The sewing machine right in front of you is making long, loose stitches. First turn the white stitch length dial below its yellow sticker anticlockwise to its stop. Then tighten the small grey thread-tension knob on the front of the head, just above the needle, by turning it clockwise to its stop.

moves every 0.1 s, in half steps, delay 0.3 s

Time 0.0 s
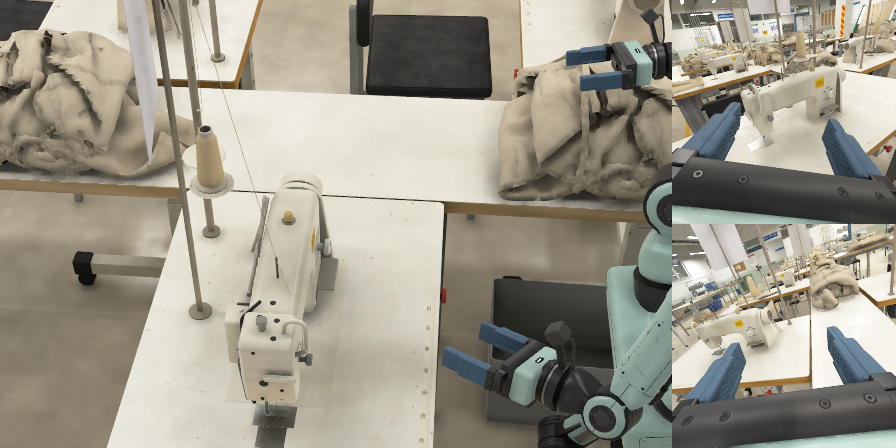C541 R601791687401507492493513599094e675741635 L537799526421507560559531574094e622733508

hold
R483506498497502500500 L494504502504500499500
R456514496490504497500 L482508503508498497500
R423526491482506496500 L469516506515494493500
R396536486476508495500 L459522509520492493500
R383544481474508495500 L454526512526490491500
R378546475474508495500 L453526514526490491500
R379546469472508496500 L454528515527490489500
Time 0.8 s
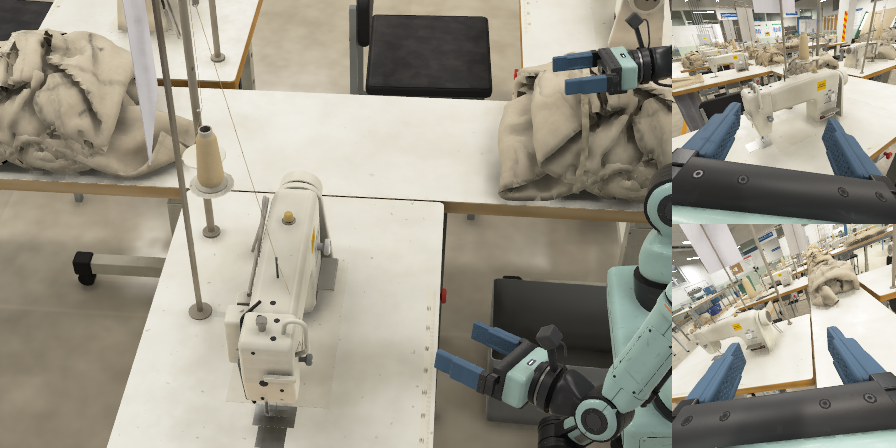C541 R592794687401508494495520598094e673741637 L533801527420505559558525577094e618734506

R381548465470510497500 L455530514527490489500
R381548460470508497500 L457530516528490491500
R383548456472508499500 L457530516528490491500
R385548452470508500500 L457530520529490488500
R387548448470508503495 L457532520529490488494
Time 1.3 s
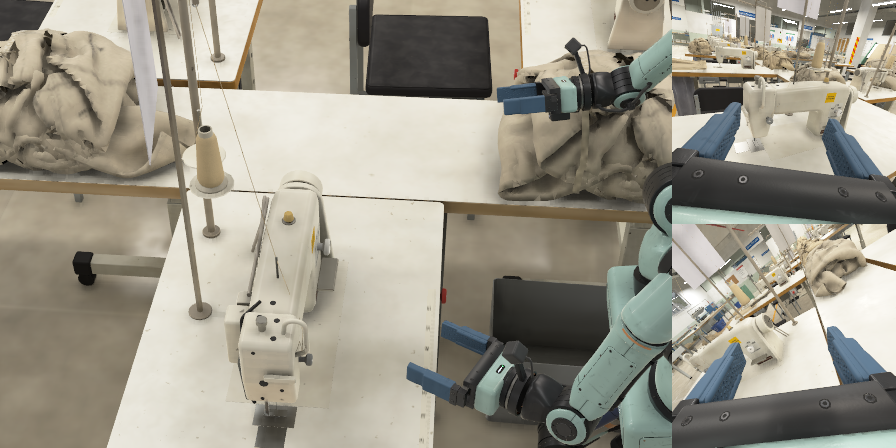C541 R565805680400509498502541591094e659739649 L523807530416500554554504584094e605739500

R390548441470506503500 L459532522530490490500
R393548436471504505488 L460534520530490490491
R398548429471504505500 L461534522532490489500
R402548424469504506492 L463532524530490487491
R407546420469502506500 L463532524530490487500
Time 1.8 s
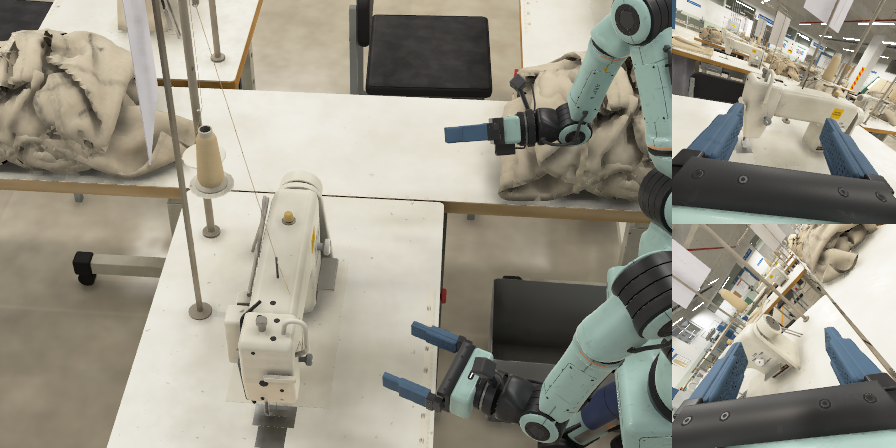C541 R539815668400508500505561579082e619739651 L513814535411495546546480586080e591746497

R409546416469500509493 L464532522530488490491
R416544416470500507500 L464534522530488490500
R424542417472500506493e427552450 L464536525530488490491
R437536425476498505500 L464534525532490489500
R450530435479498506492e460540488 L464536525530490487491
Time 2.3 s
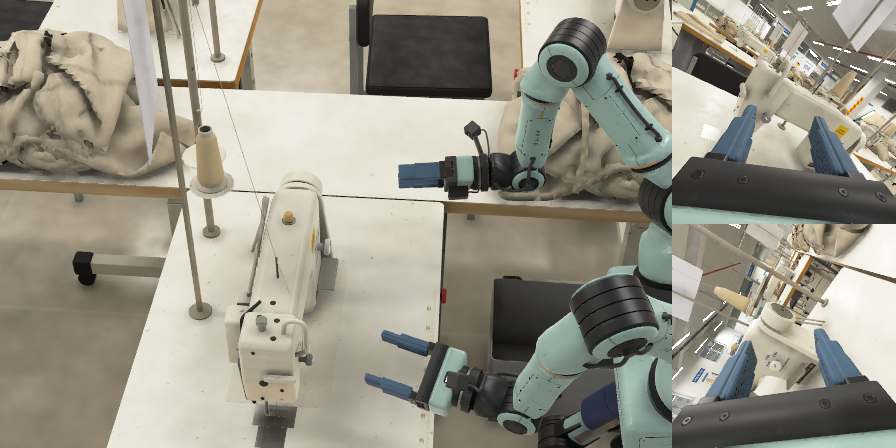C541 R517826651400504500503579562067e588749638 L504822540407493537536455582061e579755497

R458528444484498505500e481538537 L464534522530490487500
R463524448484498505496e492540572 L463534524529490488495
R462522446485496507500e493548583 L464532522530490490500
R460522440484496505500e486558574 L465532519527490489500
R461522439484496505500e481562555 L469528516524492492500
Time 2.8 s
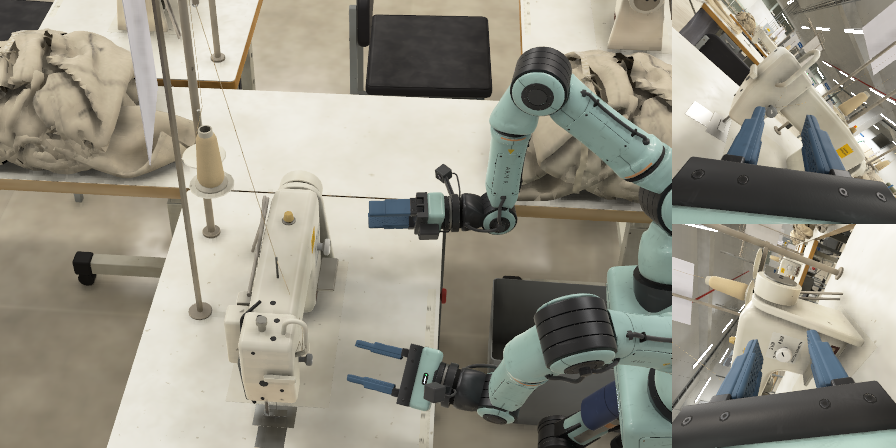C541 R504834635400499499498588547048e576760633 L496830545404494528525434571038e569765499

R466518443485496507500e478558534 L474522512520492493500
R478514459489496506500e483542518 L483516508
R489508478 L492508506506498498500
hold
hold
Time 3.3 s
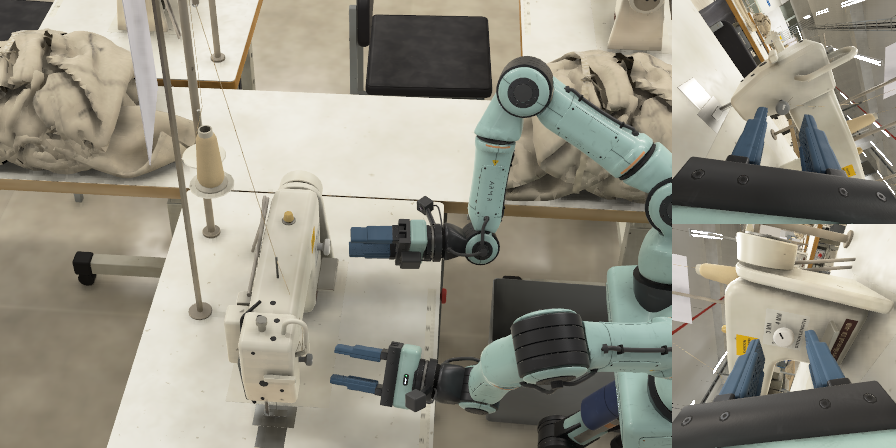C541 R496839622400494497493593535048e572772648 L489836549402496521515420558038e562774501

hold
R482496499e502502506
R462494496e502506509
R449494496499500498500e500512513
R450496498e498512511
R462496499e498510507
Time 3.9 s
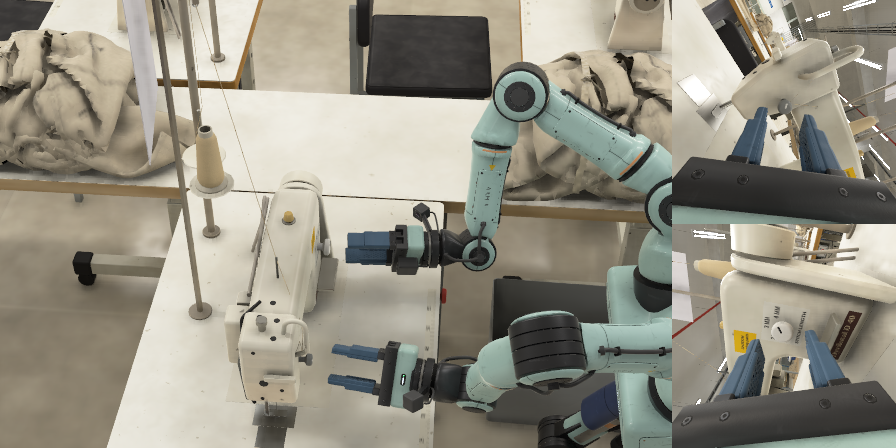C541 R494839621400493496492594534048e571775649 L488837550402496520515419557038e561775502

R474498499e498508504
R487498500
hold
hold
R499500498502498499460
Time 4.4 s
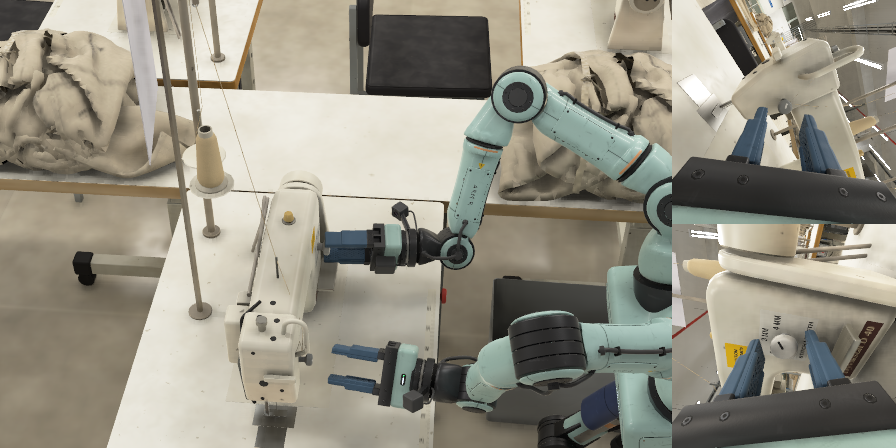C541 R484838620400494496493594534048e571778650 L488837550402496520515419557038e561775502

R500500500502498499460
R500500500500500500461
hold
R502498499506500501500
R502498499532502503500e500500500
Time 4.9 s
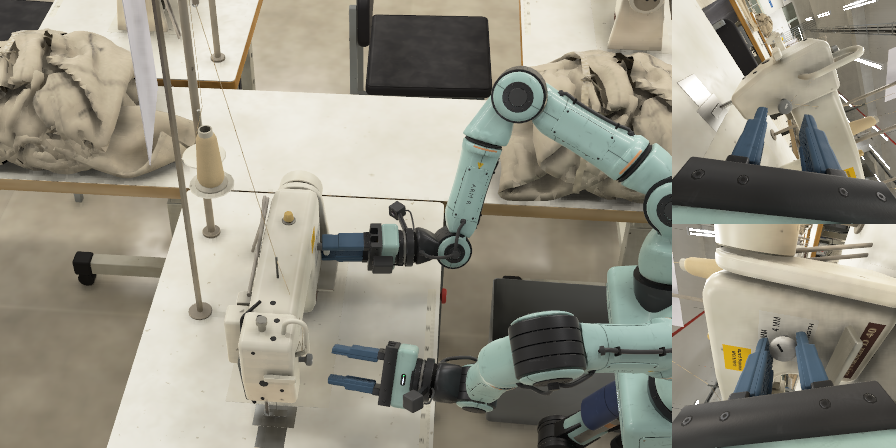C541 R484838620400494496493594534029e571778651 L488837550402496520515419557038e561775502

R502498499565504503500e500500500
R502498499598506506500e498504501
R502498499617504509500e498504501
R502498499628504510500e498506501
R500498497633504509500e498504501
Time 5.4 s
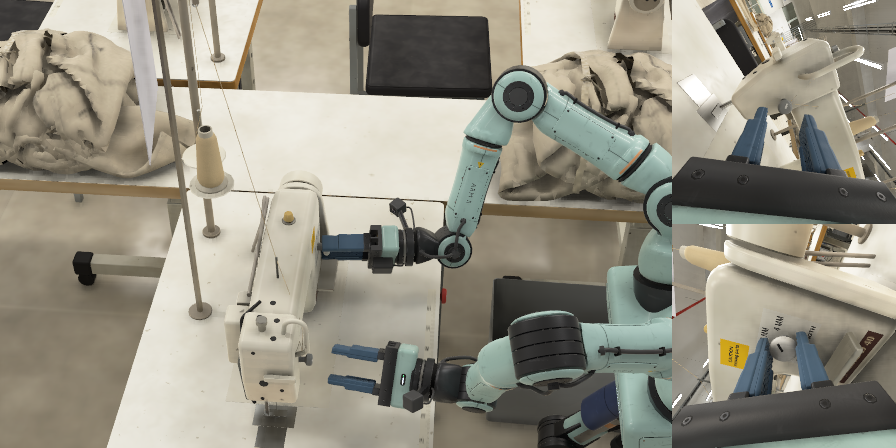C541 R484838620400496496494587550029e571778651 L488837550402496520515419557038e561775502

R500496497633504509500e500504503
R500496497632504508500e500502503
R500496497632506508500e500500500
R500496497629508507500e499500498
R500498497610508506500e498502497
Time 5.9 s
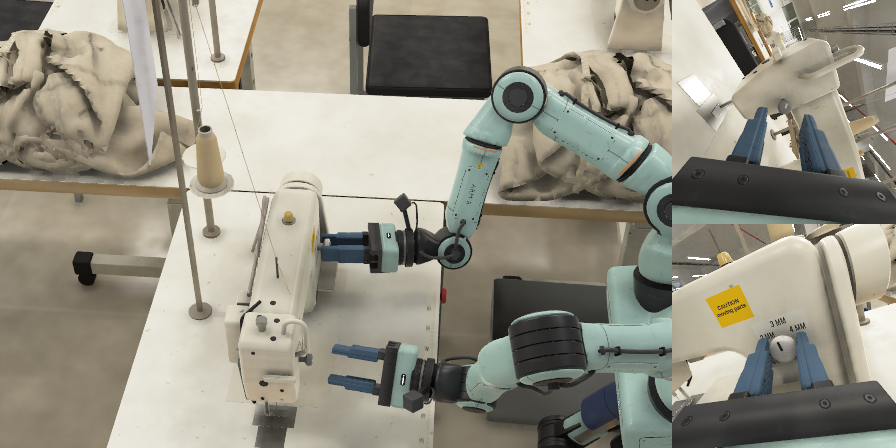C541 R484838620400495497496507600029e571778650 L488837550402496520515419557038e561775502

R500498497585508506500e498504497
R501498494549506505500
hold
hold
hold
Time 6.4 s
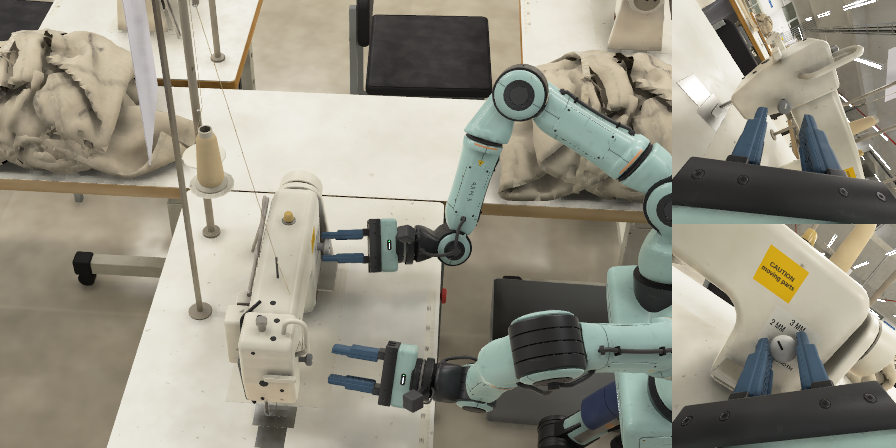C541 R484838620400496494499426567029e571777651 L488837550402496520515419557038e561775502

R500498497506500501519 L487498500
R505500496 L476496501
R529500498 L465496504
R558506504 L459496506e496510498
R588506506 L460496508e495514494
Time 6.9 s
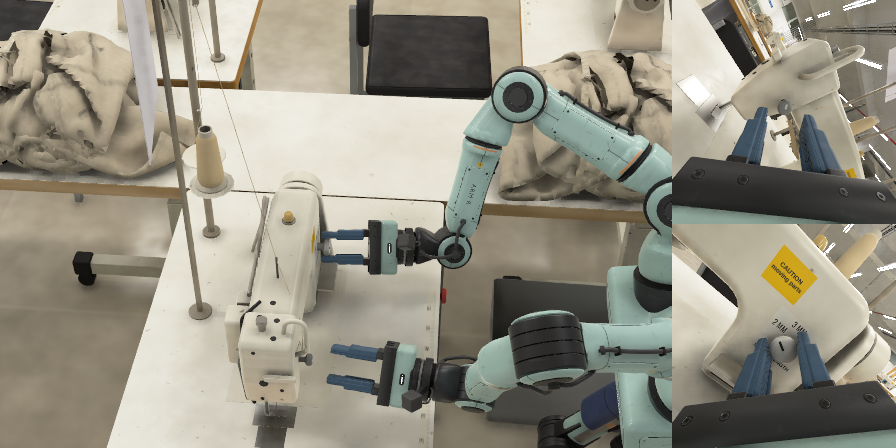C541 R484838620400494496502421561046e571778651 L487836550402496520515419557038e561775502

R605508506 L466498505e496514491
R596506504 L475498504e495510494
R576504505 L484502502e498508497
R545502503 L491500502e499504498
Le500502500
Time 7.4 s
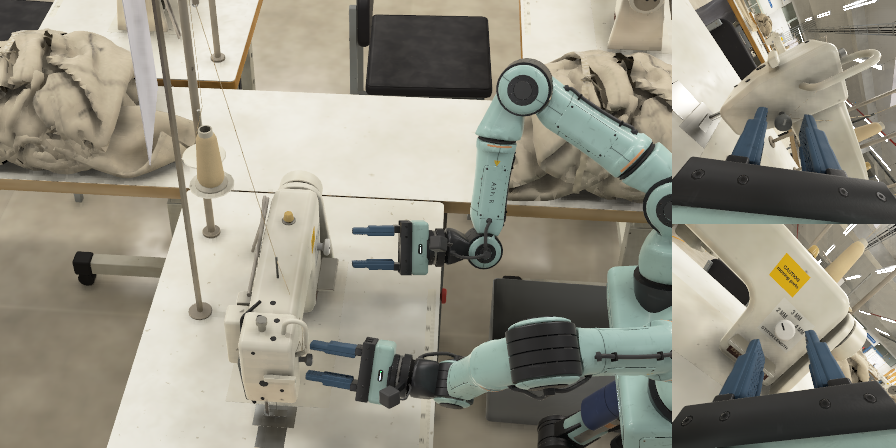C541 R500839621400494496502420560048e573776653 L479836551402496520515419557038e560778501

hold
R500502500500500500540 L500500500499500498462
R499502498500500500540
R500500500500500500528
hold
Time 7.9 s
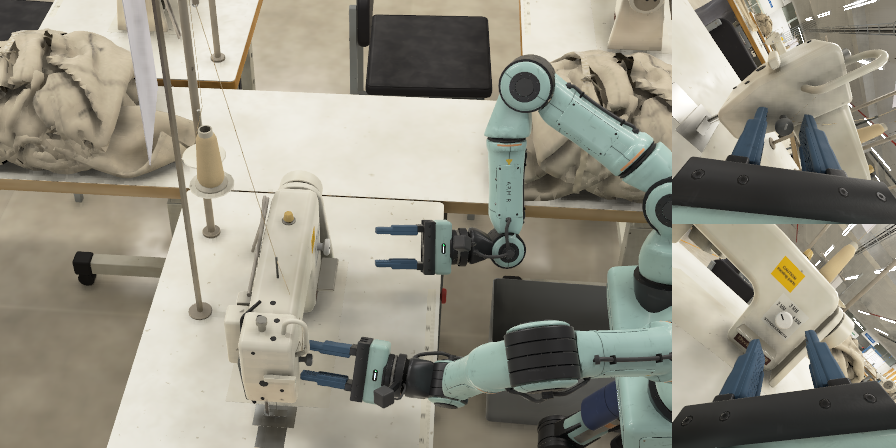C541 R508839621400494496503420560051e574775654 L477836551402496520515419557038e559779501

L500500500496498501500
L500500500471498505500e499502498
L500500500438498512500e499502498
L500500500406496519500e499502498
L500500500388496525500e498504501
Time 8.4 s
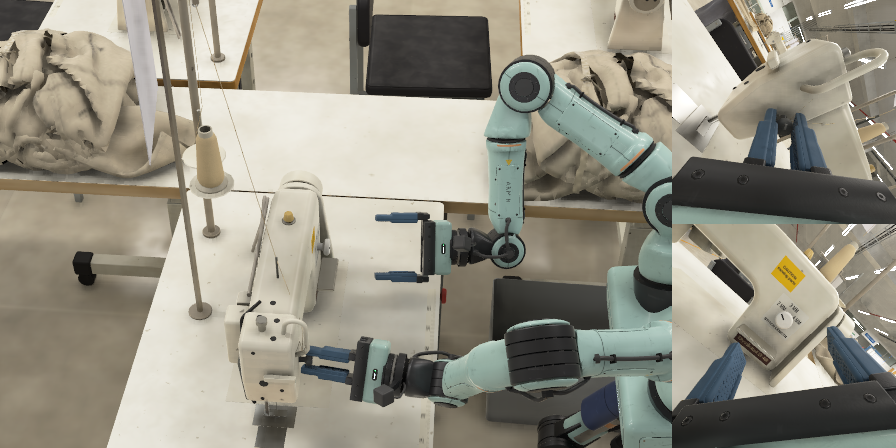C541 R508839621400494496503420560094e574775654 L477836552402497520515421559019e560778501

L500502500379496527500e500504500
L499502498377498526500e500502500
R499500498 L499502498374496526500e500502500
L499502498374496526500e499500498
L500502497374494526500e499502498
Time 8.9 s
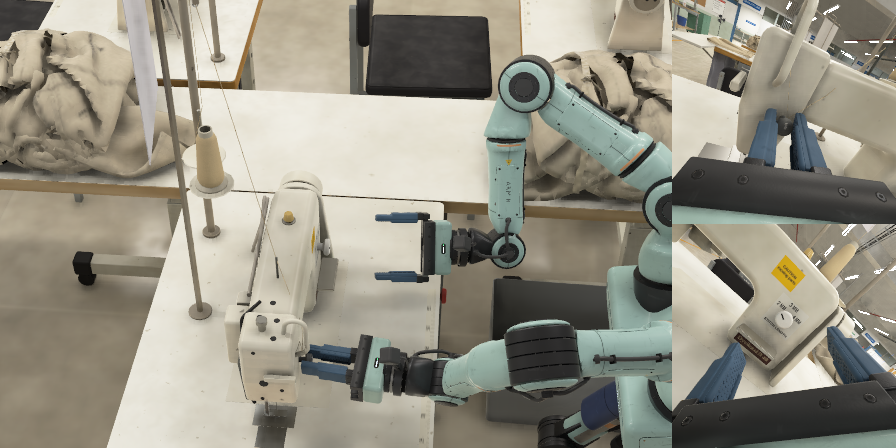C541 R508839621400494496503420560094e574775654 L477836552402497520520487597020e559779501

L499502496378494525500e498502501
L499502496397494523500e498504501
L499500496420494521500e497506502
L499500496453494514500
hold
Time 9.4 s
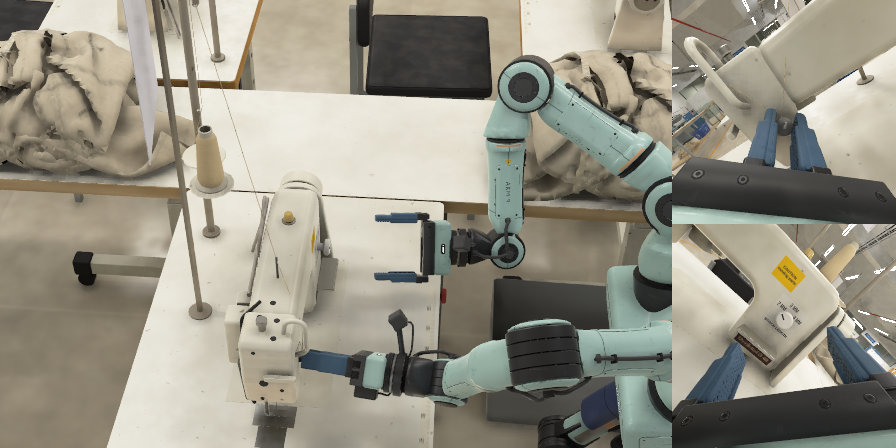C541 R508839621400494496503420560094e574775654 L477836552402498521513575565020e560778501

hold
hold
L500500497497500500518
hold
hold
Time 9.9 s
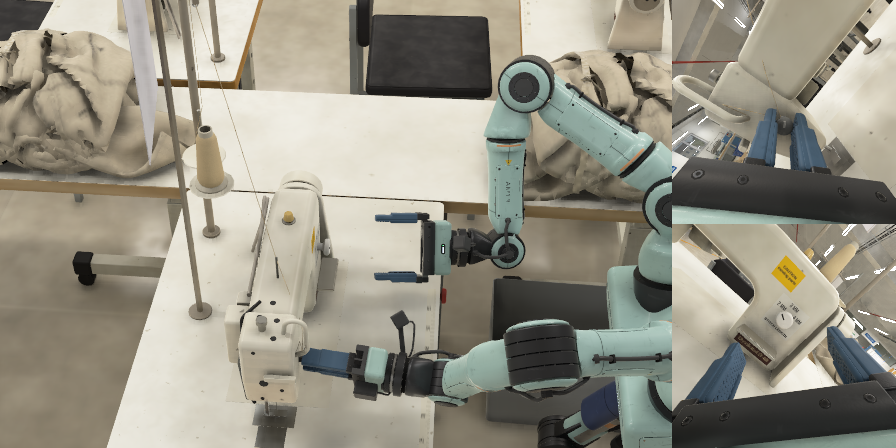C541 R508839621400494496503420560094e574775654 L477836552402497520505591542020e559779501

hold
L503500500
L522500496
L546500490
L573502484
L589502482
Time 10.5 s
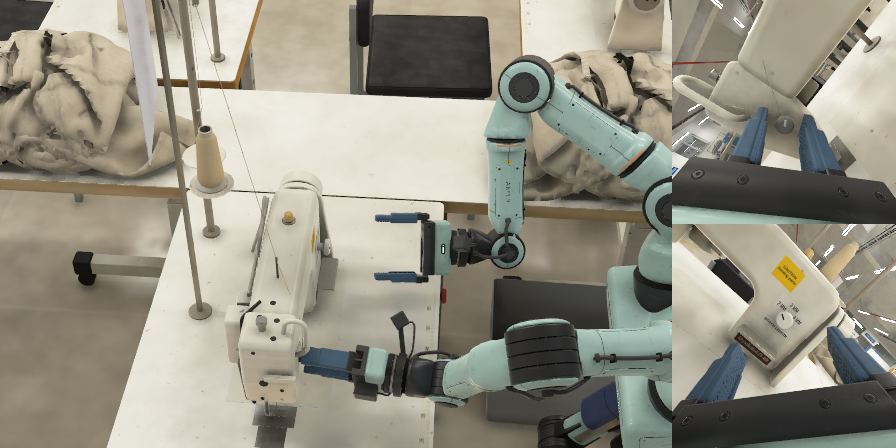C541 R508839621400494496503420560094e574775654 L477836551402497520506591541038e560778501

L589504482e516492478
L576502485501500502540
L554502489501500502540
L534500495501500502540
L516500498500500500520
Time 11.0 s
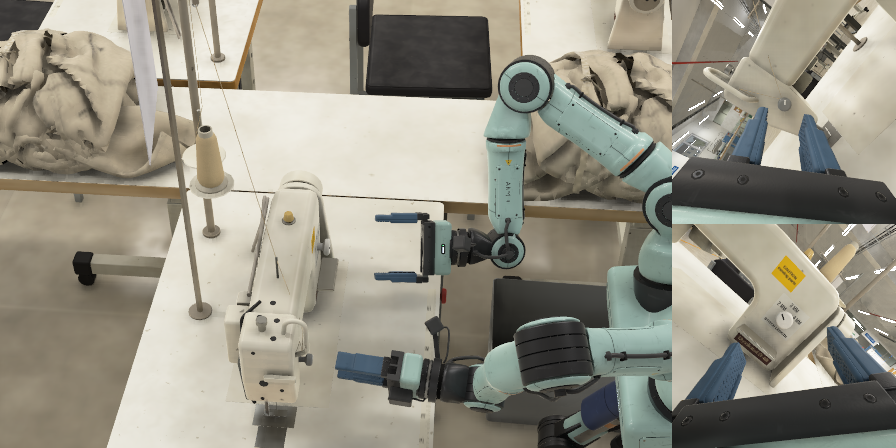C541 R508839621400494496503420560094e574775654 L493836548402497520506591541038e563775498

hold
hold
hold
hold
hold
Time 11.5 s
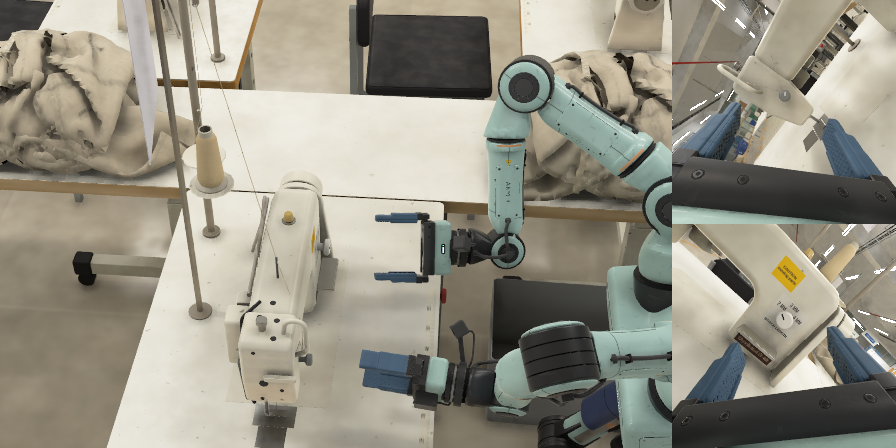C541 R508839621400494496503420560094e574775654 L500836547402497520505591541094e564774496

hold
hold
hold
hold
hold
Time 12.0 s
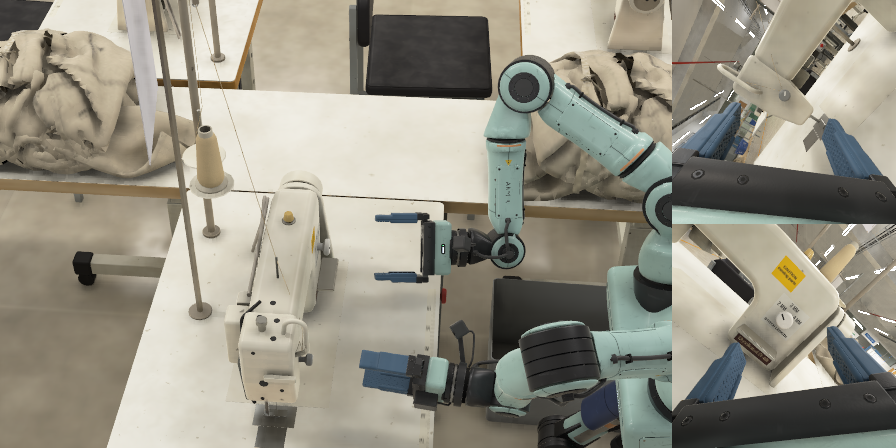C541 R508839621400494496503420560094e574775654 L500836547402497520505591541094e564774496

hold
hold
hold
hold
hold
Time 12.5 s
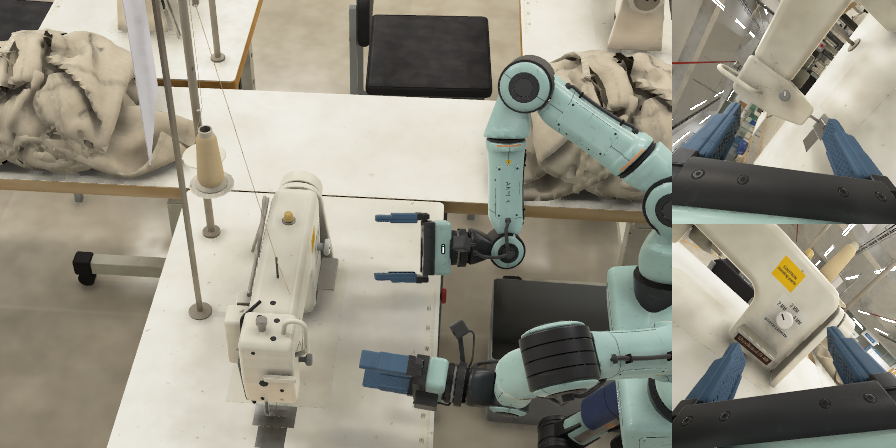C541 R508839621400494496503420560094e574775654 L500836547402497520505591541094e564775496

done
